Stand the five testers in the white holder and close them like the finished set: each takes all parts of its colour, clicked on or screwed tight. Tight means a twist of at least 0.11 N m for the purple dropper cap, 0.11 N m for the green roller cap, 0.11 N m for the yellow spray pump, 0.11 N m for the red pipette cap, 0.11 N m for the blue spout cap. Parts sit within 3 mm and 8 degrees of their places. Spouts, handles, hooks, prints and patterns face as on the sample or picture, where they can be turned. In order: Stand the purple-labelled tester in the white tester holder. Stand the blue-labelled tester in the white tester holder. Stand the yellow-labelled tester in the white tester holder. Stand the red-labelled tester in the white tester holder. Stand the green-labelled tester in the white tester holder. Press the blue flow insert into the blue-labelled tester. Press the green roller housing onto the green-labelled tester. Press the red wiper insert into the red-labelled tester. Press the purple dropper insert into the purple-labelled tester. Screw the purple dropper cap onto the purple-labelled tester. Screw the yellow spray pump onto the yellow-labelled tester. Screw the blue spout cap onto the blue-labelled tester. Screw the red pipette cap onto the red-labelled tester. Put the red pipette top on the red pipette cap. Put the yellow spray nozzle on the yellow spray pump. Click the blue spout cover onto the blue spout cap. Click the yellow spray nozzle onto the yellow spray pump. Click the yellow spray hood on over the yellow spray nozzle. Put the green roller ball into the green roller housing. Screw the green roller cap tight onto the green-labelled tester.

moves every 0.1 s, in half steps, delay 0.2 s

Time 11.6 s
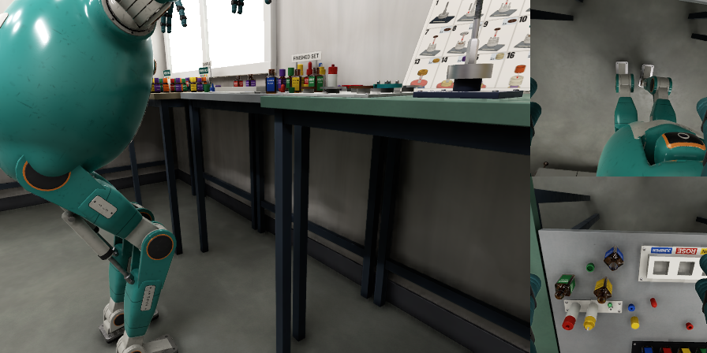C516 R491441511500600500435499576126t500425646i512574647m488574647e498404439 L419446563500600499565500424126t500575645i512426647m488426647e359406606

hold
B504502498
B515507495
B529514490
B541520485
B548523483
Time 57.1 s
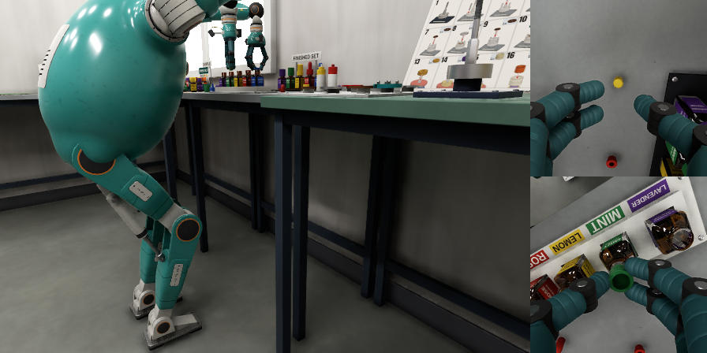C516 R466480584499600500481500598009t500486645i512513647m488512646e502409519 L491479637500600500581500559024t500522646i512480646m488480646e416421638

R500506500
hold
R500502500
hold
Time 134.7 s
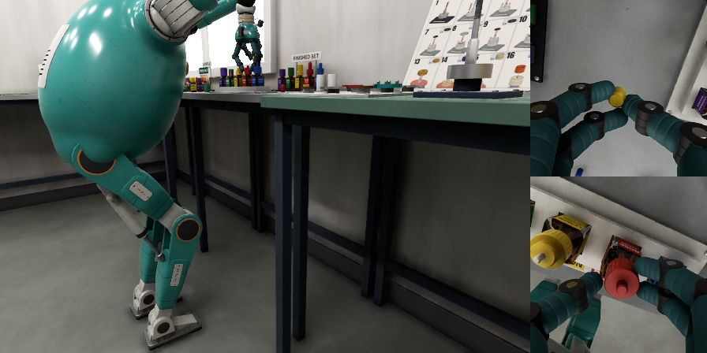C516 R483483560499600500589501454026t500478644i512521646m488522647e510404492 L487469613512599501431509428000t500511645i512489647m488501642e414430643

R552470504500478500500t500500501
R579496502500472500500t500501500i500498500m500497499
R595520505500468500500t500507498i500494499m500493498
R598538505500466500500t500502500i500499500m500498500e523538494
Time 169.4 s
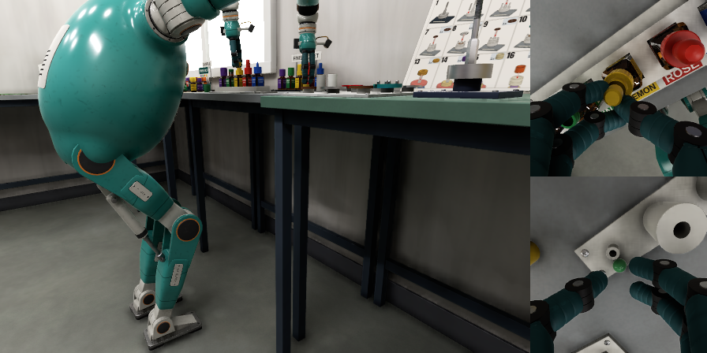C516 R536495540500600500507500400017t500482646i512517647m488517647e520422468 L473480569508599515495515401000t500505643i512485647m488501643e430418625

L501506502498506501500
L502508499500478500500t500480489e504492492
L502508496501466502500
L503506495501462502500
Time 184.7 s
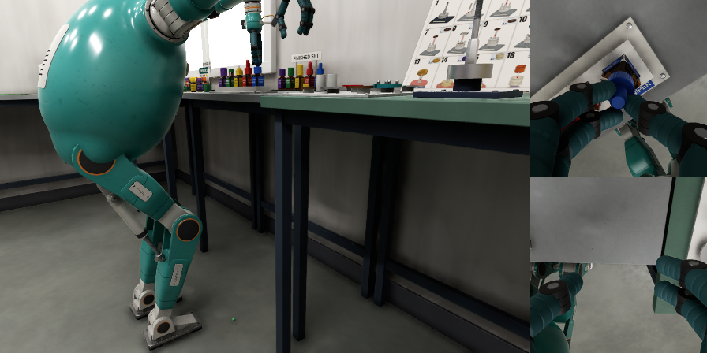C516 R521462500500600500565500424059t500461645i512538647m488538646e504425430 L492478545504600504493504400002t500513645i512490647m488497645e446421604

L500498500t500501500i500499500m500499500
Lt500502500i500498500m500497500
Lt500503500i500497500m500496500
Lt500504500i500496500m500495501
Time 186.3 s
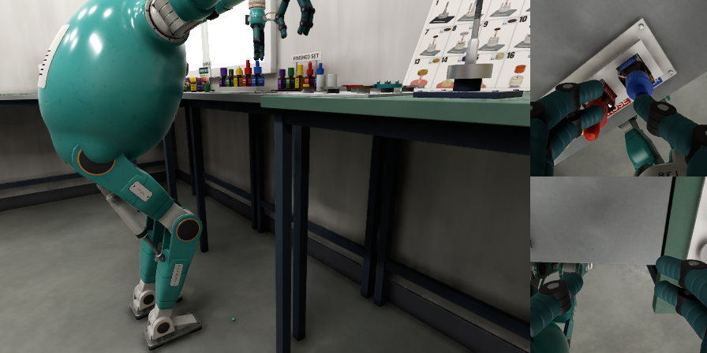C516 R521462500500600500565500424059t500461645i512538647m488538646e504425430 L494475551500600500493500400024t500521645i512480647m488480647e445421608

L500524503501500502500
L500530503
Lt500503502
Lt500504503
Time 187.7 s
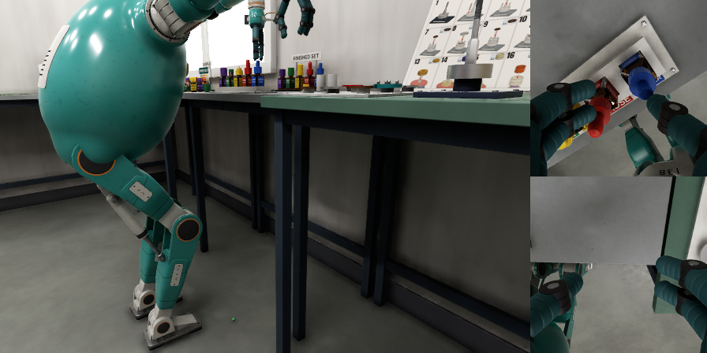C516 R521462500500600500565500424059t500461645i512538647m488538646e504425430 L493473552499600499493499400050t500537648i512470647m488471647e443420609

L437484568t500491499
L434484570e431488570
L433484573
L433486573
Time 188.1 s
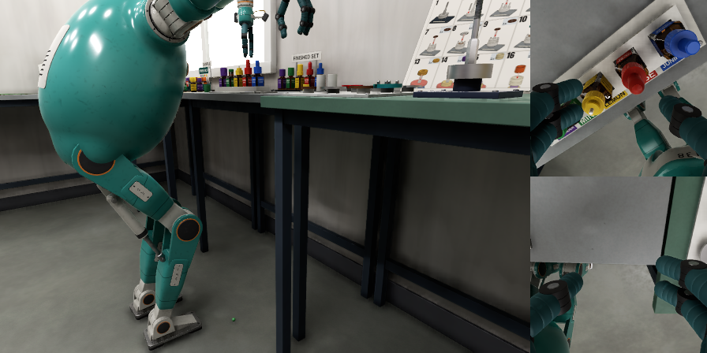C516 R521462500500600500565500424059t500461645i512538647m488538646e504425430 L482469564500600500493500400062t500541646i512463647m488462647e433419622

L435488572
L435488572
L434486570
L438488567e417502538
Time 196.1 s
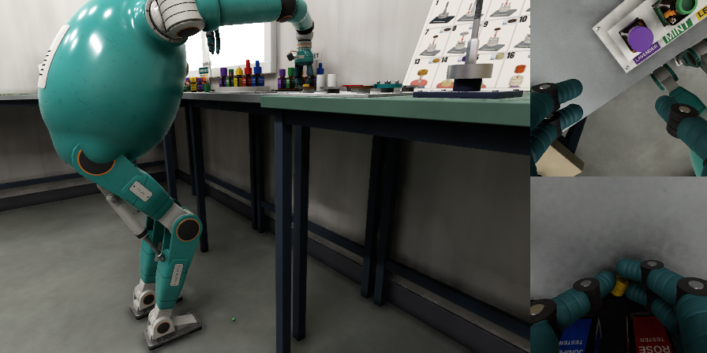C516 R540502592500600500440500580003t500489644i512506644m488512647e513440522 L447462602499600499493499400060t500540646i512463647m488462647e389421647

R484498490500470500500t500501500i500503501m500495498
R481500493500466500500
R478500492498466501500
R478500492498464501500
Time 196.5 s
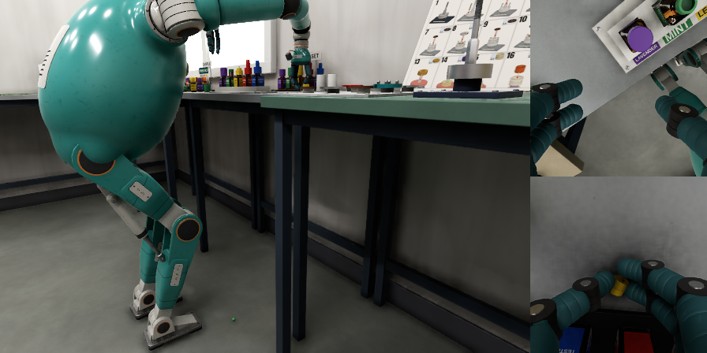C516 R536502589501600500427500568004t500488645i512507645m488512647e516439517 L447462602499600499493499400060t500540646i512463647m488462647e389421647

R480500491500464500500
R478500489500464500500e506490485
R477500491500462500500
R477500491501462502500
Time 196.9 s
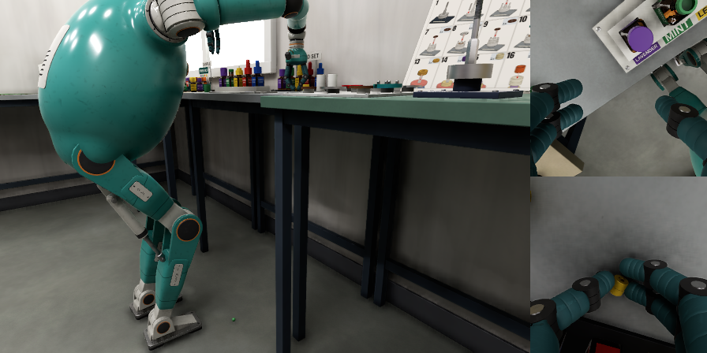C516 R531502587500600500411500546005t500488645i512509645m488512647e517438514 L447462602499600499493499400060t500540646i512463647m488462647e389421647

R477500491500462500500
R478500492500462500500
R478500492498464501500
R480500491498464501500
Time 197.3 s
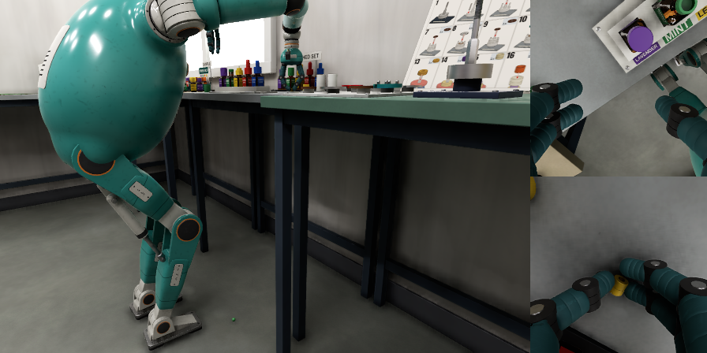C516 R526502585501600501402500518005t500488645i512509645m488512646e519437511 L447462602499600499493499400060t500540646i512463647m488462647e389421647

R482500494500464500500e502496493
R485500494500466500500e501492494
R488500495500470500500
R492502496500476500500
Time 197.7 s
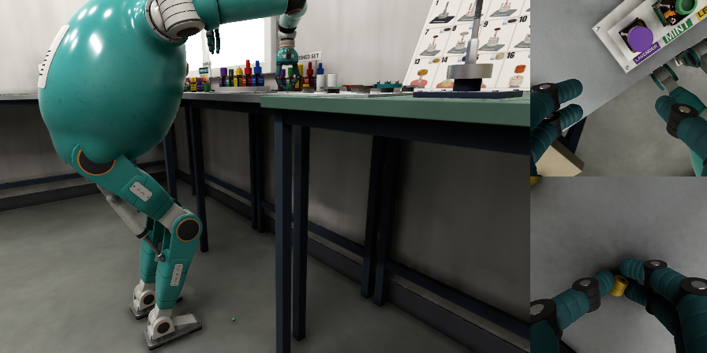C516 R522502584500600500400500491005t500488645i512509645m488512646e519437509 L447462602499600499493499400060t500540646i512463647m488462647e389421647

R494502499500482500500 L500500500
R497500500
R499502498
hold
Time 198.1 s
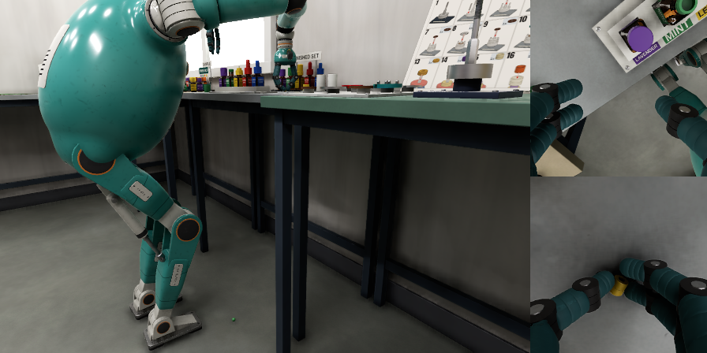C516 R520502583500600500403500474005t500488645i512509645m488512646e520437508 L447462602499600499493499400060t500540646i512463647m488462647e388420647

hold
Rm500497499
Rt500501500m500499500
Rt500499500i500501500m500501500
Rt500498500i500503500m500502500
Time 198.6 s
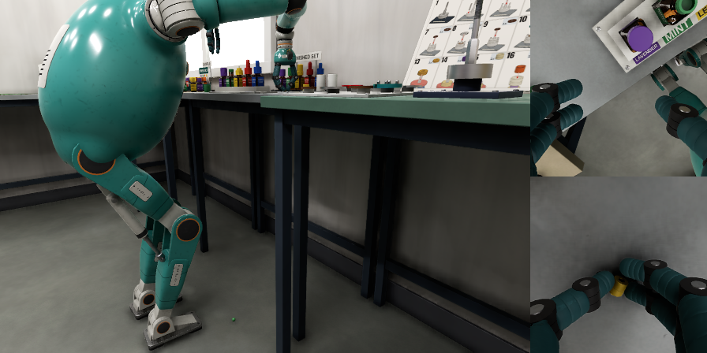C516 R520502583500600500403500475005t500488645i512509645m488512646e520437508 L446462602499600499493499400060t500540646i512463647m488462647e388420647

Rt500496500i500504500m500503500
Rt500495500i500505500m500504500
Rt500494500i500507501m500506500
Rm500506500
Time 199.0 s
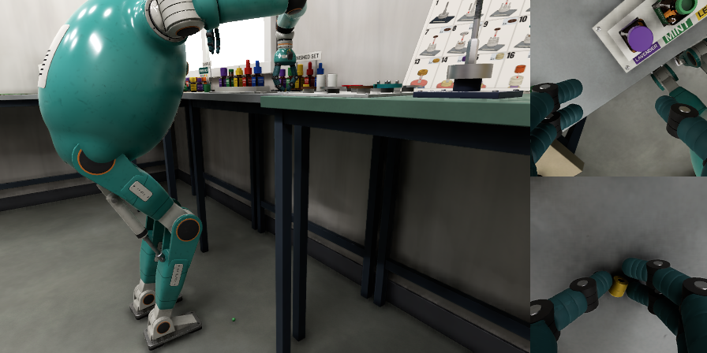C516 R520502583500600500403500475010t500485645i512512645m488514647e520437508 L446462602499600499493499400060t500540646i512463647m488462647e388420647

Ri500505501m500506500
Rm500503500
Rm500501500
Rm500499500
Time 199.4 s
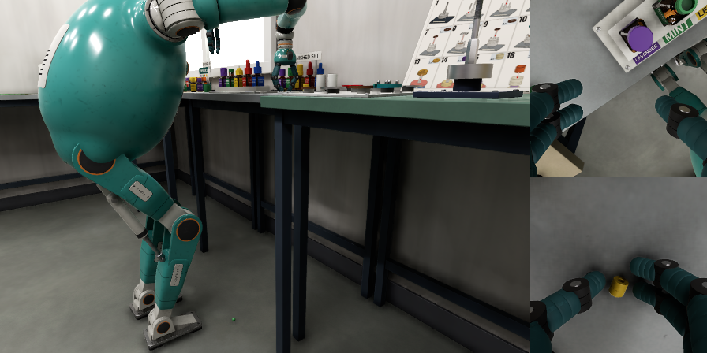C516 R520502583500600500403500475021t500480645i512518646m488520646e520437508 L446462602499600499493499400060t500540646i512463647m488462647e388420647

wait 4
R500498500
R500492500
R500482500
R500468500
R500460503500502500500
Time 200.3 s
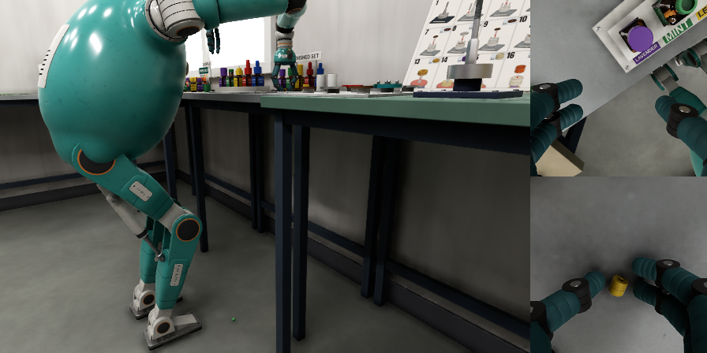C516 R520502583500600500403500475022t500480645i512519646m488519646e520437508 L446462602499600499493499400060t500540646i512463647m488462647e388420647

R500472510503514500500
R498490517503530500500
R498500520502538499500
R498500517502542499500e490492516
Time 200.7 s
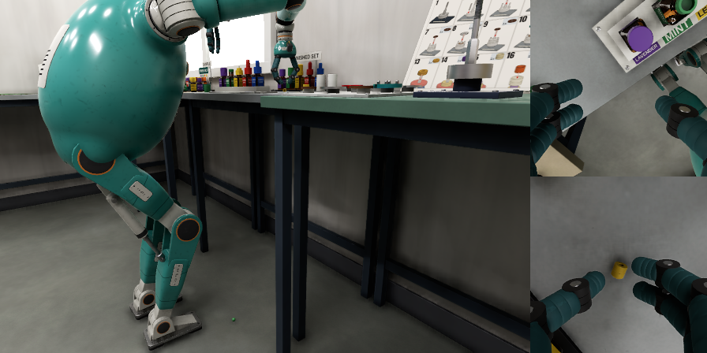C516 R520495584500600501402500479022t500480645i512519646m488519646e519434508 L446462602499600499493499400060t500540646i512463647m488462647e388420647

R500500510501562502500e494490508
R500500503501586502500e495488504
R500498500501596502500
R499502498500598503500
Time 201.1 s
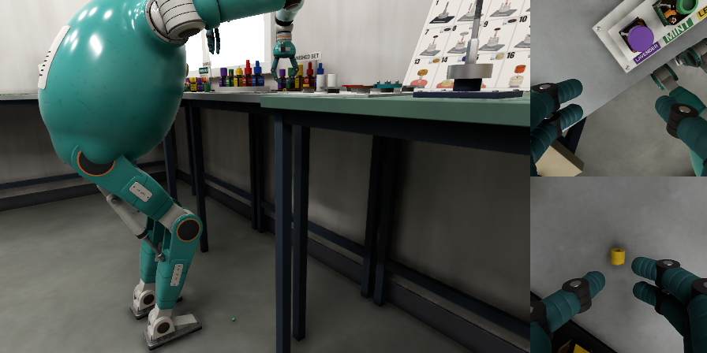C516 R520495587501600502401500515022t500480645i512519646m488519646e517433511 L446462602499600499493499400060t500540646i512463647m488462647e389421647

R500500500500598503500
R500500500501598502500e496486501
R500500500500600500500
R500500500501600502500
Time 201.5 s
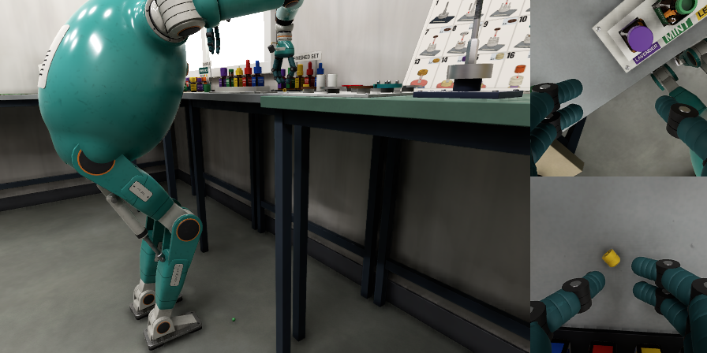C516 R520495587500600502437499577022t500480645i512519646m488519646e517431511 L446462602499600499493499400060t500540646i512463647m488462647e389421647

R500498500501598502500e496486501
R502502499500598503500
R500500500501598502500
R500502500501598502500e496488501
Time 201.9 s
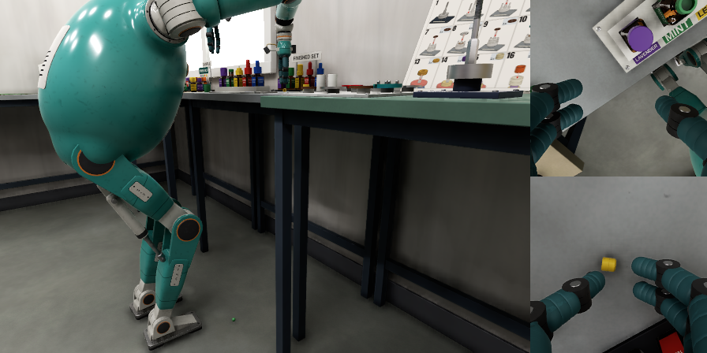C516 R520495587501600502506498600022t500480645i512519646m488519646e516428512 L446462602499600499493499400060t500540646i512463647m488462647e389421647

R500498500501600502500
R500500500501600502500e492484506
R498502501500598503500
R500498500500592503500
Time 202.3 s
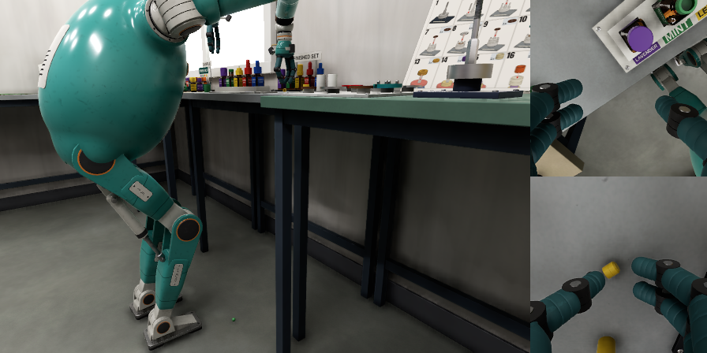C516 R520495587501600502572498569022t500480645i512519646m488519646e515426512 L446462602499600499493499400060t500540646i512463647m488462647e388420647

R500498500500558500500
hold
R500500500500502500500
R500500500
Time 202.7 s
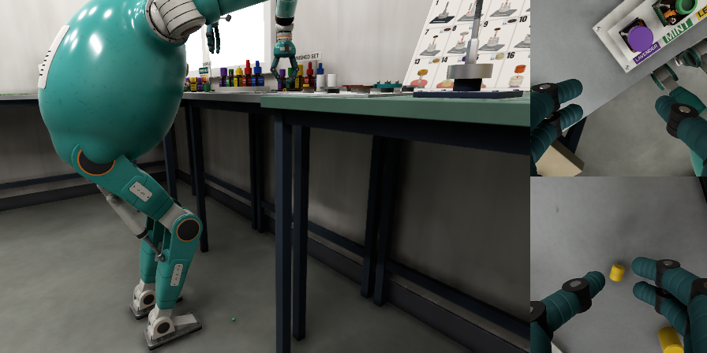C516 R520495587501600502599499515022t500480645i512519646m488519646e514423512 L446462602499600499493499400060t500540646i512463647m488462647e389421647

R500502500500498500500
R499508498496488501500
R499516498494480502500e497508515
R500526500496486501500
R500530500
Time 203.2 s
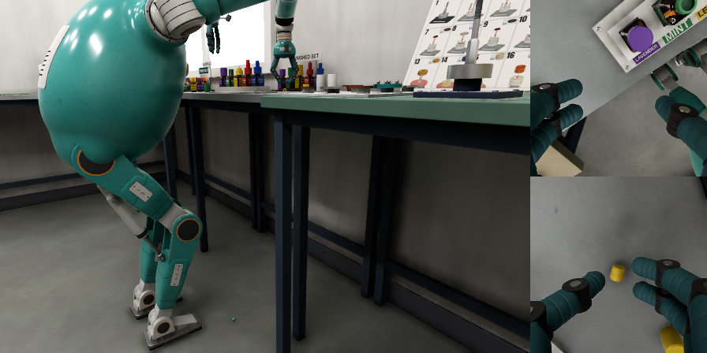C516 R520495587500600501599500517022t500480645i512519646m488519646e514424513 L446462602499600499493499400060t500540646i512463647m488462647e389421647

R500528500
R500520500
R500510500
hold
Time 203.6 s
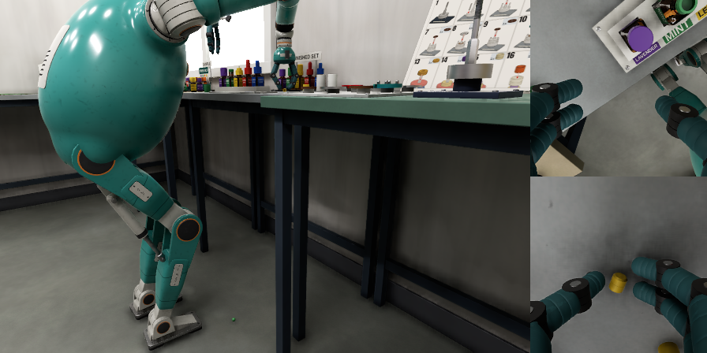C516 R520501587500600499597501523022t500480645i512519646m488519646e514427515 L446462602499600499493499400060t500540646i512463647m488462647e389421647

Rt500504500i500497500m500496500
Ri500496500
Rt500505500m500495500
Rt500505500i500496500m500495500
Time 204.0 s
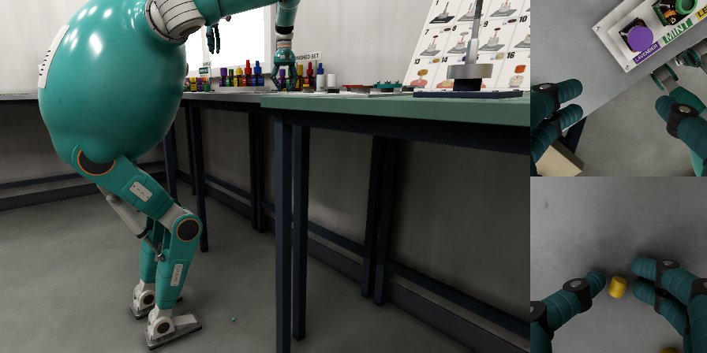C516 R520502587500600499597500523019t500482645i512518646m488518646e514427515 L446462602499600499493499400060t500540646i512463647m488462647e389421647

Rt500505500i500496500m500495500
Ri500496500m500495500
Rt500501500i500501500m500499500
Rt500503499i500499500m500498499
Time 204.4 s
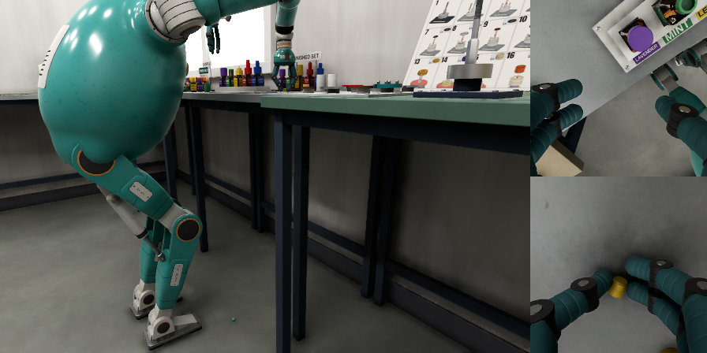C516 R520502587500600499597500523009t500487645i512513646m488513647e514427515 L446462602499600499493499400060t500540646i512463647m488462647e389421647

R500502500t500506497i500497499m500496498
Rt500508496i500495498m500494497
hold
Rt500506498i500496499m500492498
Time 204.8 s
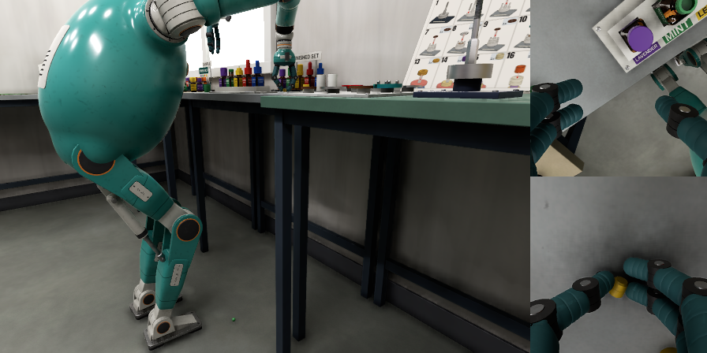C516 R520502587500600499597500523006t500489645i512511646m488513646e514427515 L446462602499600499493499400060t500540646i512463647m488462647e389421647

Rm500492497
hold
Rm500491497
hold
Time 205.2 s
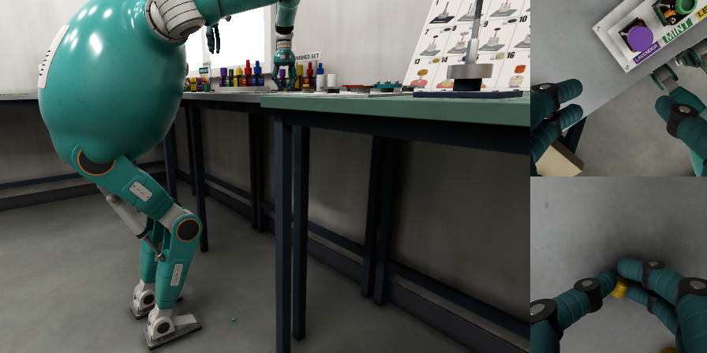C516 R520502587500600499597500523003t500490644i512507645m488513646e514427515 L446462602499600499493499400060t500540646i512463647m488462647e389421647

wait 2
R500500500
R500496500503500500500
R500490500507500499500
R502486499517500496500
R501484494529500494500
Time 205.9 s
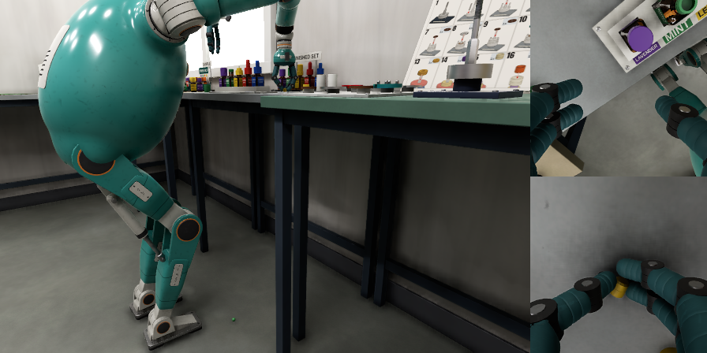C516 R520502587500600499597500523003t500490644i512507645m488513647e514427514 L446462602499600499493499400060t500540646i512463647m488462647e389421647

R499486493535498495500
R499490493535498495500e516484432
R498494494535500495500
R496494493535500495500
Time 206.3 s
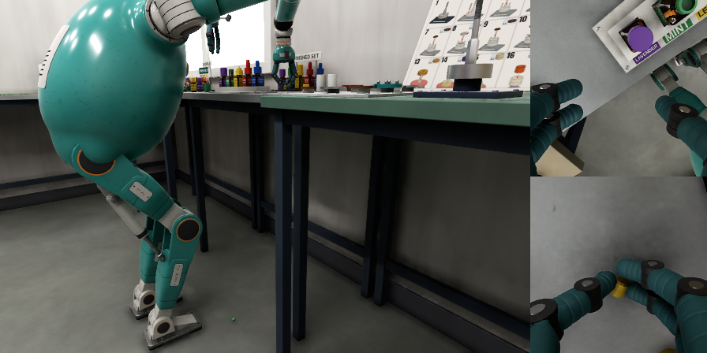C516 R520499587503598518597492523003t500490645i512507645m488513647e518424503 L446462602499600499493499400060t500540646i512463647m488462647e388421647

R496496493535498495500
R498498491535498495500
R498500491535500495500
R496500493535500495500
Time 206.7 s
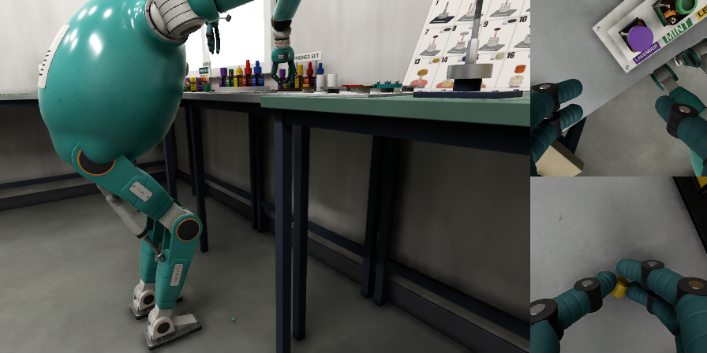C516 R519497586507590543596483521003t500490645i512507645m488513647e521423489 L446462602499600499493499400060t500540646i512463647m488462647e388421647

R496502493535500495500
R496504493535500495500
R498504494535498495500
R498504494535498495500
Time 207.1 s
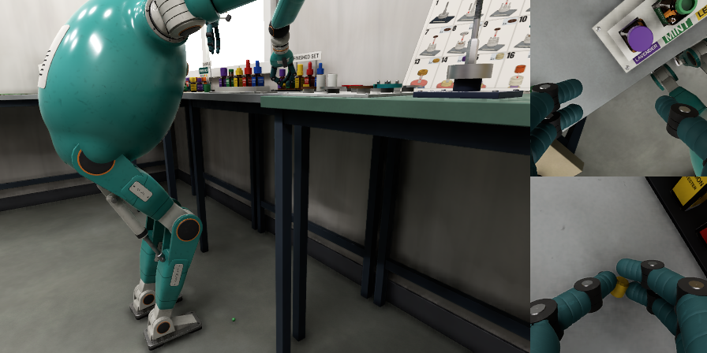C516 R518497585510575565595474515003t500490645i512507645m488513647e523426477 L446462602499600499493499400060t500540646i512463647m488462647e388421647

R499504496535498495500
R499504496535500495500
R499506496535500495500
R502506496532500494500
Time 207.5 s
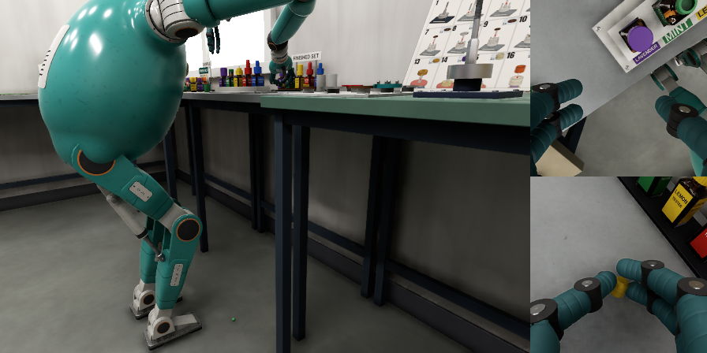C516 R517498584511556582594468509003t500490645i512507645m488513647e525440466 L446462602499600499493499400060t500540646i512463647m488462647e388421647

R502504496519500495500
R500502500
hold
R500502500m500490496
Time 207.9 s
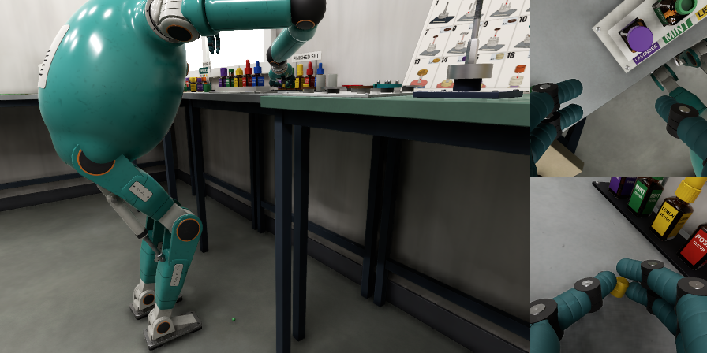C516 R517499583513538592593464502003t500490645i512507645m488513647e525455459 L447462602499600499493499400060t500540646i512463647m488462647e388421647

hold
hold
R500506500
R500512503
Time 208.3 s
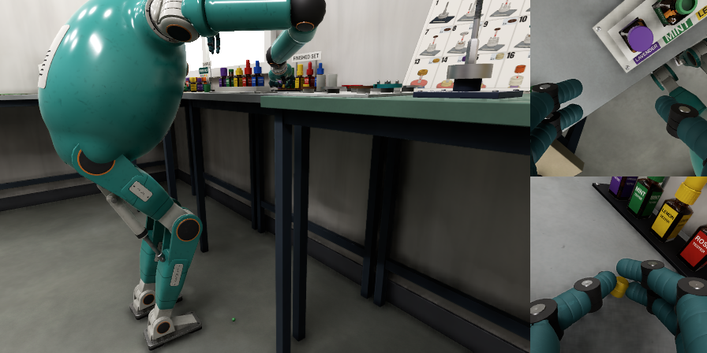C516 R517499583513537592593464502002t500490645i512507645m488512647e525456459 L446462602499600499493499400060t500540646i512463647m488462647e389421647

R500512503
R500512500
R502512499
R500510500t500504499m500493497
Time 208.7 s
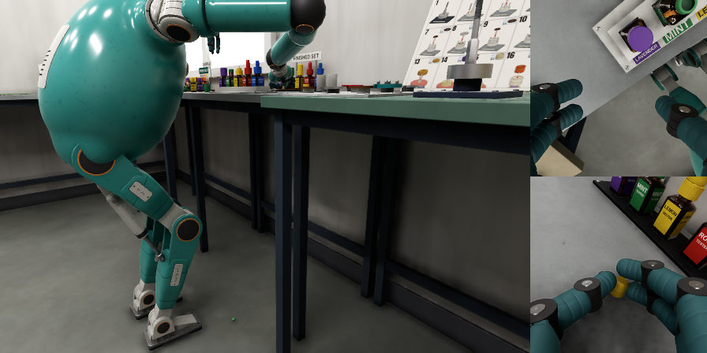C516 R517500583513537592593464502003t500490645i512507645m488512646e525458459 L446462602499600499493499400060t500540646i512463647m488462647e389421647

R500504500t500501500m500497499
Rt500499500i500501500m500501500
Rt500498500i500502500m500502500
Rt500497500i500504500m500503500
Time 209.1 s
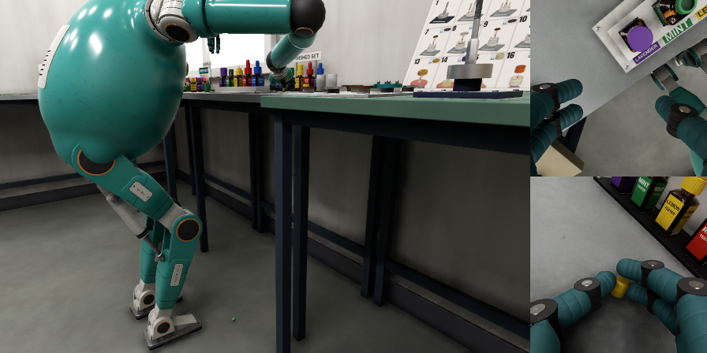C516 R517502583513537592593463502003t500489645i512507645m488513647e525459459 L446462602499600499493499400060t500540646i512463647m488462647e389421647

Rt500496500i500505500m500504500
Rt500491500i500511501m500507500
Ri500510502m500505500
Ri500509502
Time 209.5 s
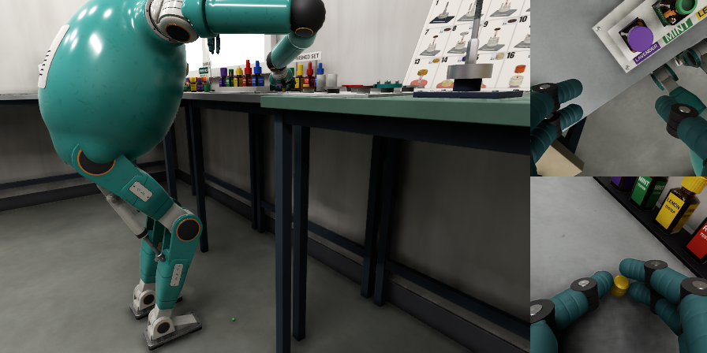C516 R517502583513538592593464502009t500486645i512510644m488516647e525459459 L447462602499600499493499400060t500540646i512463647m488462647e389421647

Rt500495501
Rt500495501
hold
Rt500495501
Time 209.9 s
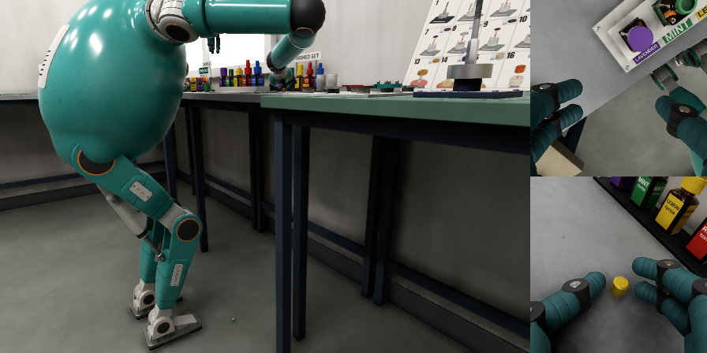C516 R517502583513537592593464502022t500481645i512520646m488521647e525459459 L446462602499600499493499400060t500540646i512463647m488462647e389421647

Rt500495502
Rt500495502
Rt500495502
R499502498t500495502
R498494491t500494501
R496484483t500495501e496480485
R496478477t500498500e495472478
R496476480t500503499e495470481
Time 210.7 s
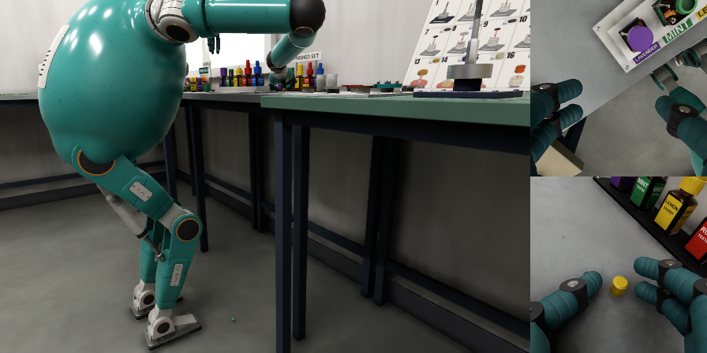C516 R517502582513537592593464502027t500476646i512520647m488521647e524458458 L446462602499600499493499400060t500540646i512463647m488462647e389421647

R498474488491500502500t500504499e497454497
R500468500484500503500e500434513
R501476504474500503500
R504482507468500506500
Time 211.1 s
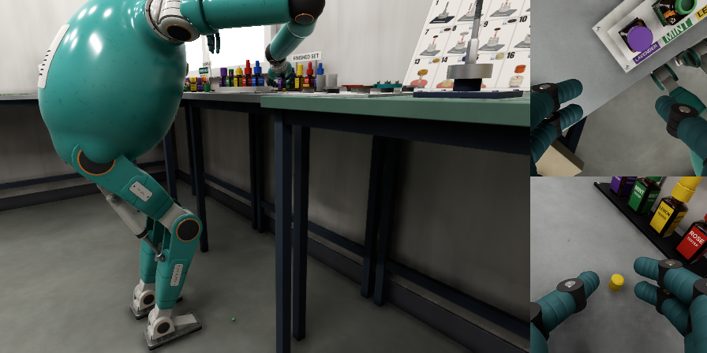C516 R517496578513540591593464503027t500476646i512520647m488521647e523451455 L447462602499600499493499400060t500540646i512463647m488462647e388421647

R501488507465500505500
R501488507465500505500
R500490510465500505500e485422554
R502490512465500505500
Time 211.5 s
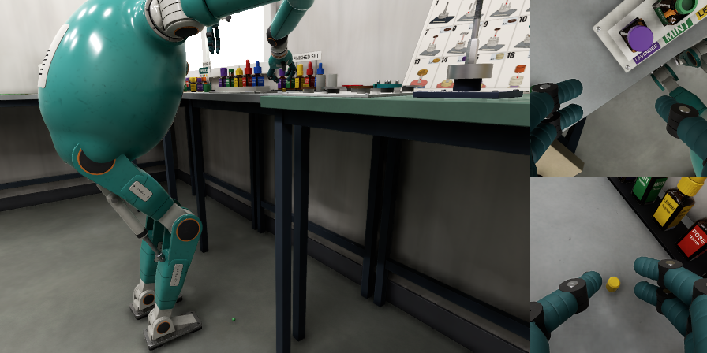C516 R517492579511558580594468510026t500477646i512520647m488521647e523433462 L446462602499600499493499400060t500540646i512463647m488462647e388420647

R502492512465500505500
R500492510465500505500
R500496510465500505500
R500496513465500505500
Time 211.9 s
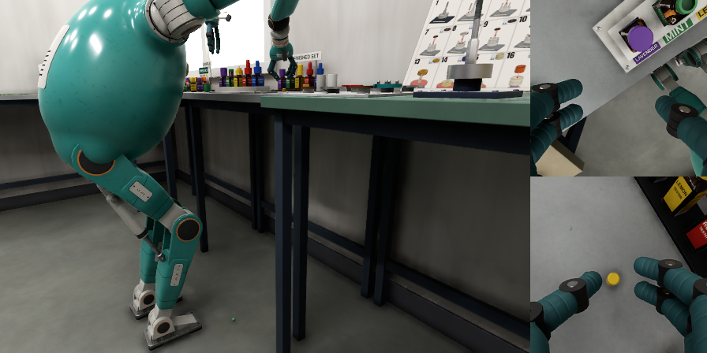C516 R518490581509577563595474517026t500477646i512520647m488521647e520419474 L446462602499600499493499400060t500540646i512463647m488462647e389421647

R500496513467500507500
R500498513467500507500
R500500510465500505500e485492570
R500500510467502504500
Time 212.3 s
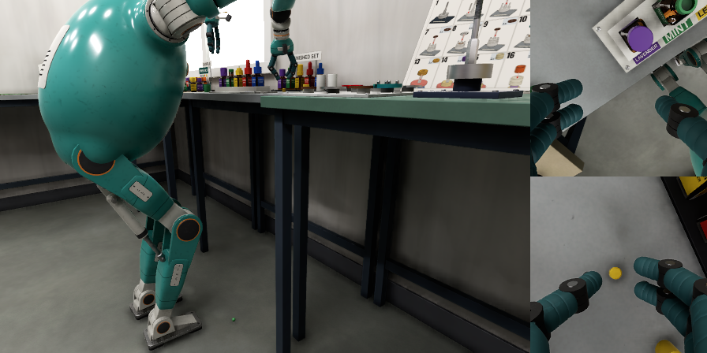C516 R518490583506591541596483523026t500477646i512520647m488521647e518416487 L446462602499600499493499400060t500540646i512463647m488462647e389421647

R500502510467502504500
R502508509467500504500
R501510507473500505500
R499512506478500502500
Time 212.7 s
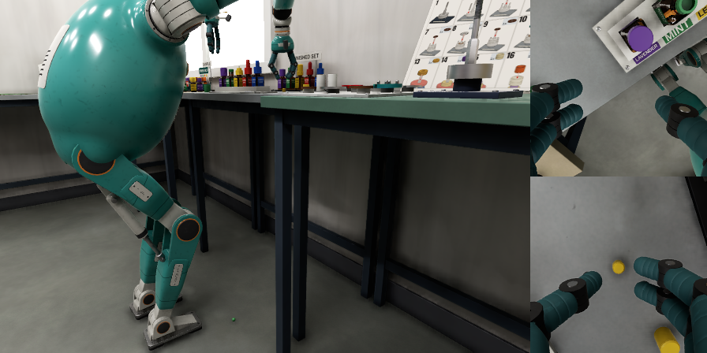C516 R518490585503599517597493525026t500477646i512520647m488521647e514416502 L446462602499600499493499400060t500540646i512463647m488462647e389421647

R500510503487500500500
R500504500496500501500
hold
hold
